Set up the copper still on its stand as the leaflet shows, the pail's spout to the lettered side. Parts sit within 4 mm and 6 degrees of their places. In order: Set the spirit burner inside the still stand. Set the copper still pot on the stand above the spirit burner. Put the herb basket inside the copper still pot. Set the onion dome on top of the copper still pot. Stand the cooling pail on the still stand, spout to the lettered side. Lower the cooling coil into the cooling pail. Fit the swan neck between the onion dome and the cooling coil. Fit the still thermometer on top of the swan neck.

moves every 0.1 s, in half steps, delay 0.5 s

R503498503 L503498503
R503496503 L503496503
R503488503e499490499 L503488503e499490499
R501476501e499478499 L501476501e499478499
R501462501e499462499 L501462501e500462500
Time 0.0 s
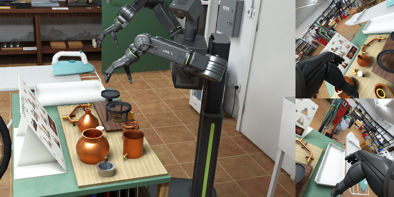C523 R456633744500600500400500508081t513490603i518589604m503590605r489590602l476588586e514578810 L477638630500600500600500492081t513510603i518411604m503410605r489410602l476412586e571614613

R503452503e499452499 L503450503e500452500
R503440503e500446500 L503438503e497446500
R503432503e501444499 L503430503e496444499
R503434503e501444499 L503434503e496446499
R503440503e501446499 L503440503e499446499
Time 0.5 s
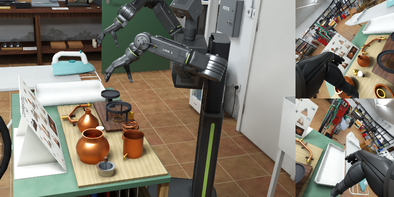C523 R456631744500600500400500508081t513490603i518589604m503590605r489590602l476588586e514577810 L477637630500600500600500493081t513510603i518411604m503410605r489410602l476412586e570612613

R503448503e499448499 L503446503e500448500
R503448503e499448499 L501446501e500448500
R503448503e499448499 L503448503e500448500
R503446503e499448499 L503446503e499448499
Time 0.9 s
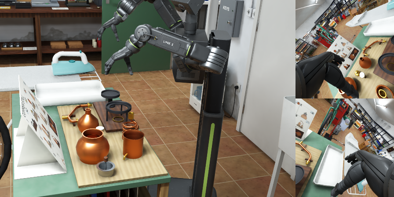C523 R456622744500600500400500508081t513490603i518589604m503590605r489590602l476588586e514568810 L477628630500600500600500493081t513510603i518411604m503410605r489410602l476412586e570604613

R503446503e499448499 L503446503e500448500
R503444503e499448499 L503444503e499448499
R503448503e499448499 L503446503e499448499
R503446503e499446499 L503446503e499448499
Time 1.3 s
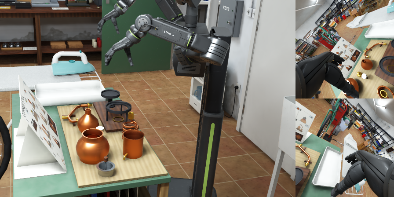C523 R456612744500600500400500508081t513490603i518589604m503590605r489590602l476588586e514559810 L477618630500600500600500493081t513510603i518411604m503410605r489410602l476412586e570595613

R503446503e499446499 L501446501e500446500
R501444501e499446499 L501444501e499446499
R503446503e499446499 L503444503e500446500
R503444503e499446499 L503442503e500446500
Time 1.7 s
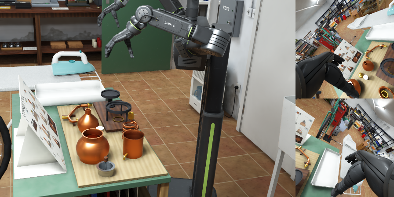C523 R456604744500600500400500508081t513490603i518589604m503590605r489590602l476588586e514551810 L477609630500600500600500493081t513510603i518411604m503410605r489410602l476412586e570586613

R504444501e499446499 L503444503e500446500
R503446503e499446499 L503446503e500446500
R503450503e499446499 L503450503e500446500
R503458503e497448497 L503456503e503446500
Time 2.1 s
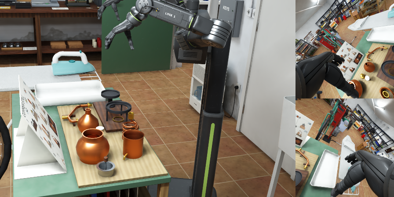C523 R456595744500600500400500508081t513490603i518589604m503590605r489590602l476588586e514542810 L477601630500600500600500493081t513510603i518411604m503410605r489410602l476412586e570578613

R503468503e497458497 L503466503e503458500
hold
hold
hold
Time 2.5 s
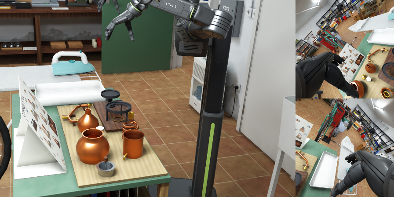C523 R456586744500600500400500508081t513490603i518589604m503590605r489590602l476588586e514533810 L477592630500600500600500493081t513510603i518411604m503410605r489410602l476412586e570569613

hold
B500502501
R503496503 B499507506
B497516512
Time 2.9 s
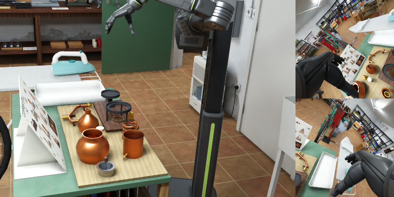C523 R456580744500600500400500508081t513490603i518589604m503590605r489590602l476588586e514525810 L477586630500600500600500492081t513510603i518411604m503410605r489410602l476412586e571561613

B496525519
B495533525
B493540531
B492546536
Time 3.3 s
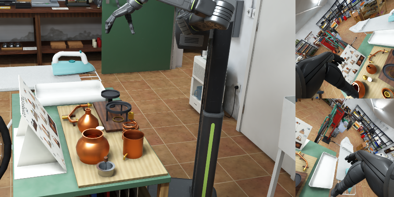C523 R456580743500600500400500507081t513490603i518589604m503590605r489590602l476588586e513525810 L477586630500600500600500493081t513510603i518411604m503410605r489410602l476412586e571561612

B491551539
B491554541
B490555542
B490555543
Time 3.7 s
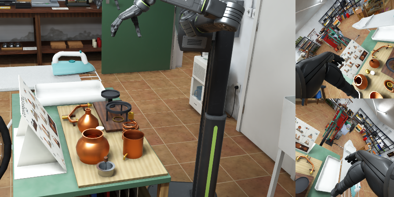C523 R456580725500600500400500501081t513490603i518589604m503590605r489590602l476588586e511525796 L485585613500600500600500499081t513510603i518411604m503410605r489410602l476412586e578561603

B490554542
B491551539
B492546535
B493541531
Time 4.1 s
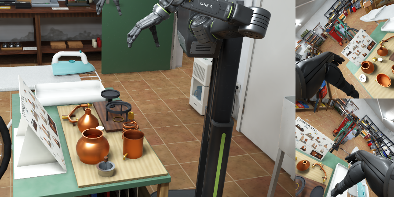C523 R461580688500600500401500489081t513490603i518589604m503590605r489590602l476588586e507525767 L503586580500600500599500511081t513510603i518411604m503410605r489410602l476412586e596561583

B494534527
B496526521
B498517514
B499509506
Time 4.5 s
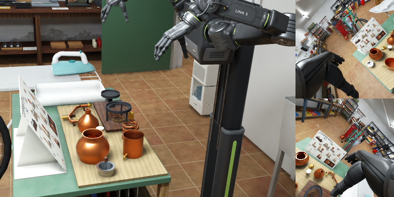C523 R471580651500600501403500477081t513490603i518589604m503590605r489590602l476588586e506525736 L526586549500600500597500523081t513510603i518411604m503410605r489410602l476412586e618561563

hold
hold
hold
hold
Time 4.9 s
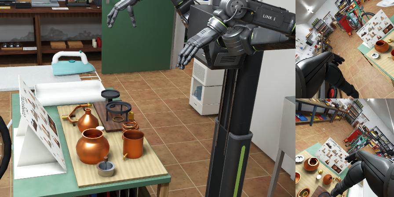C523 R479580630500600501405500470081t513490603i518589604m503590605r489590602l476588586e508525715 L541586532500600500595500530081t513510603i518411604m503410605r489410602l476412586e633561552

hold
E497501
E480503
E452507
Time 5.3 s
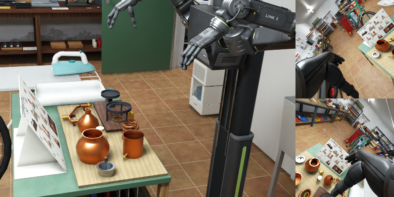C523 R479580629500600500405500470081t513490603i518589604m503590605r489590602l476588586e508525712 L541585532500600500595500531081t513510603i518411604m503410605r489410602l476412586e635561550

E418512
E387517
E365520
E355522
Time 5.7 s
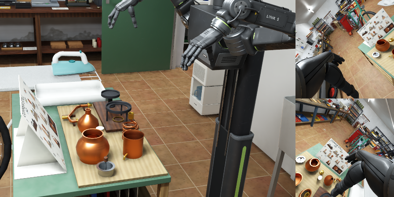C523 R480580628500600500405500470081t513490603i518589604m503590605r489590602l476588586e508525712 L542586531500600500595500531081t513510603i518411604m503410605r489410602l476412586e635561551

E357522
E371520
E395516
E429510
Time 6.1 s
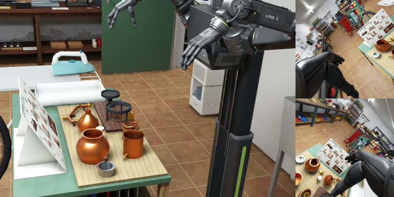C523 R479580629500600500405500470081t513490603i518589604m503590605r489590602l476588586e508525712 L542586532500600500595500531081t513510603i518411604m503410605r489410602l476412586e635561550

hold
hold
hold
hold
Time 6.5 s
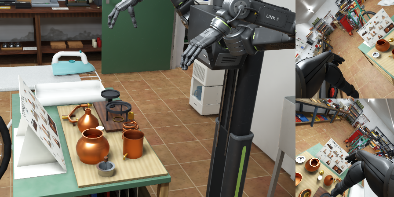C523 R479580629500600500405500470081t513490603i518589604m503590605r489590602l476588586e508525712 L542586531500600500595500531081t513510603i518411604m503410605r489410602l476412586e635561551

hold
hold
hold
hold
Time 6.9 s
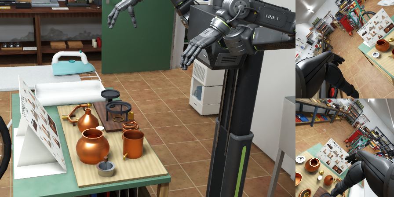C523 R479580629500600500405500470081t513490603i518589604m503590605r489590602l476588586e508525712 L542586531500600500595500531081t513510603i518411604m503410605r489410602l476412586e635561550

Ri501500500r500493501l500499501
Rm501500500r500468497l501483506
Ri502500500m502500500r501447475l505456499
Rr502454458l506447476
Rr502477462l504465460
Rr501495479l502487468
Rr500500491l500500485
Rr500500495l501500496
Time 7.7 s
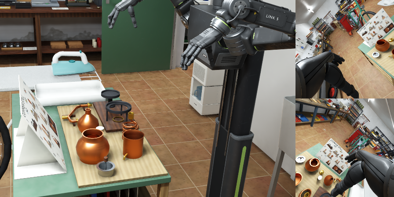C523 R479580629500600500405500470081t513490603i518589604m504590605r489579603l477584588e508525712 L542586531500600500595500531081t513510603i518411604m503410605r489410602l476412586e635561550

R498510504500502500500t500505501i500492501m500494500l500501497
R490530502500504500500t500511501i500486501m500489500
R478560499500506502500t500511501i500486501m500488500
R466590495498510502500t500513500i500489500m500488500
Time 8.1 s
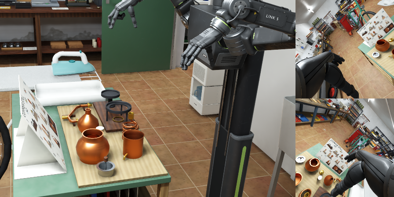C523 R479580629500600500405500470081t513489603i520589604m505590605r492533561l482532555e508525712 L542586531500600500595500531081t513510603i518411604m503410605r489410602l476412586e635561550

R460612492498512504500t500512500i500489500m500488500e468534457
R456626492498514504500t500512500i500490500m500488500
R454632492498514504500t500512500i500490500m500488500e450564452
R454634492498516504500t500510500i500495500m500495500e436588458
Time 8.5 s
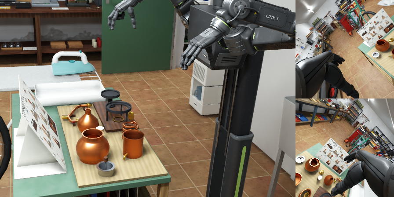C523 R479581629500600500404500470075t513494604i520581606m505584605r492533556l482533550e508526711 L542586531500600500595500531081t513510603i518411604m503410605r489410602l476412586e635561550

R452634492498516504500t500503500i500496500m500495500e434602461
R452634492498516504500t500503500m500497500e438612462
R452636492498516504500t500508499i500494499m500494499r500500499l500500499e448614462
R454636490498516504500t500501500i500499500m500499500l501500500
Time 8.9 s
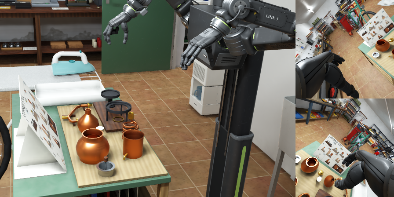C523 R472598627499600500403499476046t513509605i520566606m505569605r492533556l482533550e502531706 L542586531500600500595500531081t513510603i518411604m503410605r489410602l476412586e635561550

R454636490498516504500t500499500l501500500e466618459
R454634490498514504500t500497500l500500501e474618461
R454636492498514506500t500499500e481628467
R456636494498514506500e491630464
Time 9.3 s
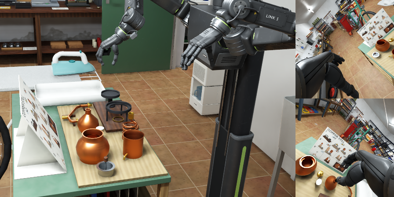C523 R464620625497600500401498485031t513517605i520560606m505561605r492533556l482533550e492546699 L542586531500600500595500531081t513510603i518411604m503410605r489410602l476412586e635561551

R458638494498516506500e501632464 Le496508494
R462638493498516506500e513638463 Le498500498
R466638495498516506500e523638461
R472638497500516504500e536638459
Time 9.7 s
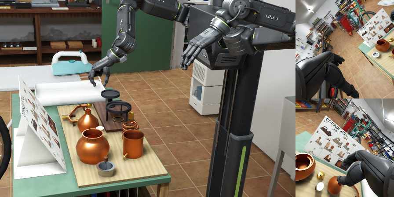C523 R456643623496600500400496494028t513519604i520559606m505560605r492533555l483533550e486565692 L542586531500600500595500531081t513510603i518411604m503410605r489410602l476412586e635561551

R478628499500514504500e546628460
R486608501500512504500e551614466
R494578504498510504500e543586474
R498546506
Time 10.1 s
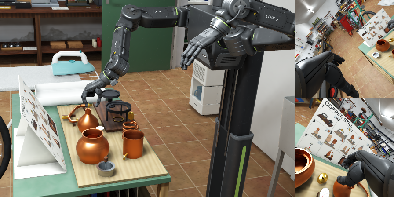C523 R448665621494600500400494502028t513519604i520559606m505560605r492533555l482533551e485586687 L542585531500600500595500531081t513510603i518411604m503410605r489410602l476412586e635562550

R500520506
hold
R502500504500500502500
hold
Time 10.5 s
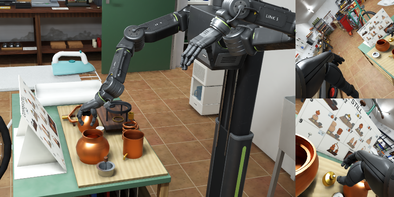C523 R444687620493600501401493510028t513519604i520559606m505560605r492533555l482533551e492607680 L542586531500600500595500531081t513510603i518411604m503410605r489410602l476412586e635561551

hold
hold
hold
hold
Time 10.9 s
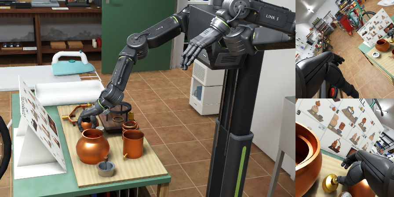C523 R444693620492600501401492513028t513519604i520559606m505560605r492533555l482533551e495613679 L542586532500600500595500531081t513510603i518411604m503410605r489410602l476412586e635561551

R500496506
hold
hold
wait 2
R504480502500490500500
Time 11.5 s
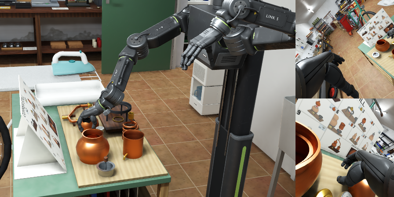C523 R444693620491600501401491513028t513519604i520559606m505560605r492533555l482533551e495613679 L542586531500600500595500531081t513510603i518411604m503410605r489410602l476412586e635561551

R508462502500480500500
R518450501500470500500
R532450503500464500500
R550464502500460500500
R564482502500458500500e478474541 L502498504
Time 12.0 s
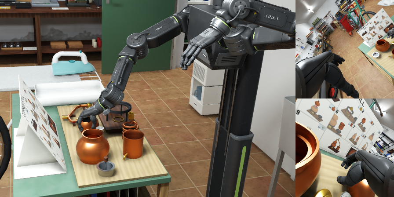C523 R444692620491600501401491513028t513519604i520559606m505560605r492533555l482533551e495613679 L542586531500600500595500531081t513510603i518411604m503410605r489410602l476412586e635561551

R566510499500458498500
R558530500500458498500e497514528
R540546500500462498500e505534526
R524548501500468498500
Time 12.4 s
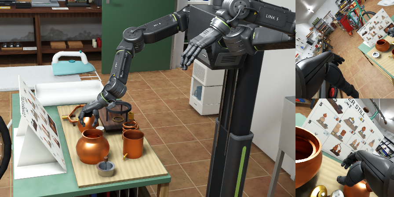C523 R447685620491600500401491496028t513519604i520559606m505560605r492533555l482533551e490608686 L542586532500600500595500531081t513510603i518411604m503410605r489410602l476412586e635561551

R512534502
R504516504498490500500
hold
hold
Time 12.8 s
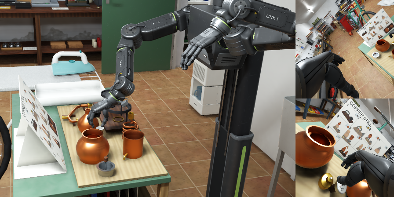C523 R457687620491600498404491473028t513519604i520559606m505560605r492533555l482533551e487606692 L542586531500600500595500531081t513510603i518411604m503410605r489410602l476412586e635561551

R502500502
hold
hold
hold
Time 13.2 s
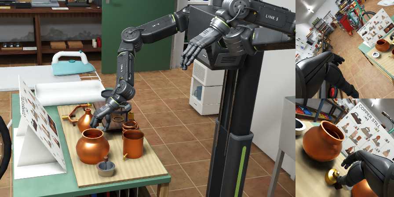C523 R459692619492600497408491462028t513519604i520559606m505560605r492533555l482533551e488610694 L542586532500600500595500531081t513510603i518411604m503410605r489410602l476412586e635561550

R502512502
R502524500
R502534500
R502534500
R502526500
hold
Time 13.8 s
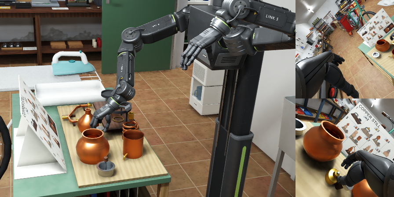C523 R459693619492600496408491462028t513519604i520559606m505560605r492533555l482533551e488610695 L542586532500600500595500531081t513510603i518411604m503410605r489410602l476412586e635561550

hold
hold
hold
hold
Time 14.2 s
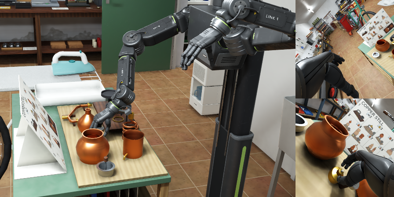C523 R459698619492600496408491462028t513519604i520559606m505560605r492533555l482533551e490614693 L542586531500600500595500531081t513510603i518411604m503410605r489410602l476412586e635561550

hold
Rt500505500i500494500m500495500
hold
Ri500494500m500495500
Rt500504500i500493500m500495500
Rt500504500i500494500m500495500
Rm500495500
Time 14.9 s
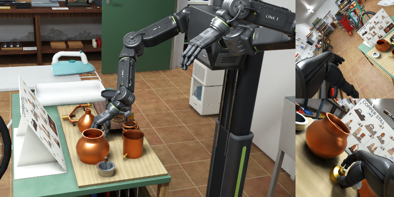C523 R459699619492600496408491462028t513519604i520559606m505560605r492533555l482533551e491615693 L542586532500600500595500531081t513510603i518411604m503410605r489410602l476412586e635561550

Rt500501500m500499500
Rt501508497i499493497m500497498l500500499
Rt502516494i498490496m500494496r500500498l500500498
Rt502521492i498488495m500492496l501500498
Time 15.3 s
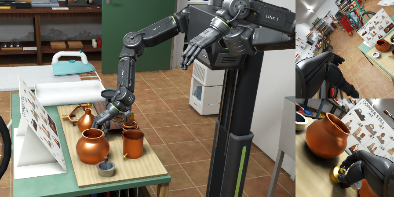C523 R459699619492600496408491462015t513525604i520551606m505553605r492533555l482533551e491615693 L542586532500600500595500531081t513510603i518411604m503410605r489410602l476412586e635561550

R506494502r500500497l501500498
R512486500t502513496i498491497m499495498l501500498
R524482497r500500498
R540484492r500500498l500500498
